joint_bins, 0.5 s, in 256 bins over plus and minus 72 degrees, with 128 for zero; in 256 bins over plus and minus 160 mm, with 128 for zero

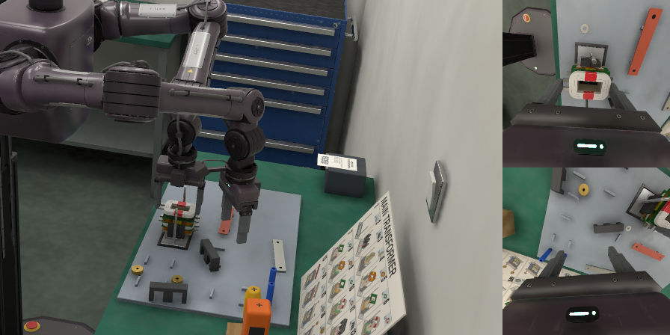R joints 106 28 -116 89 -72 15 121, 527 -144 147, 0 0 -100, -49 87 0, 83. L joints 99 12 -113 108 -67 2 95, 376 5 85, 0 0 -100, 100 1 0, 88. Torso joints 739. Base. Camera 618 -1462 975, -5 89 -46, 99 11 12

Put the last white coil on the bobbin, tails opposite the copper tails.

128 128 128 128 128 128 128 193 126 127 126 127 129 126 127 185 128 128 128 128
